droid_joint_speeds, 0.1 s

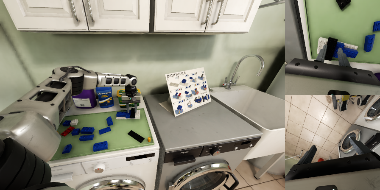R joints -10 107 31 135 -64 92 -129, 279 -292 1088, 0 0 -100, 0 100 0, 110. L joints 98 55 -116 67 102 -74 48, 514 429 920, 0 0 -100, -62 78 0, 35. Torso joints 432. Base. Head 36 29. Camera 114 53 1332, 71 52 -48, 59 -81 0

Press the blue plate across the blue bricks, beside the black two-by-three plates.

[0.00, -0.02, -0.01, -0.01, -0.02, 0.01, -0.02, 0.00, 0.33, 0.59, -0.03, 0.72, -0.23, -0.30, 0.62, 0.31, 0.000, 0.000, 0.000, 0.00, 0.00, 0.00]
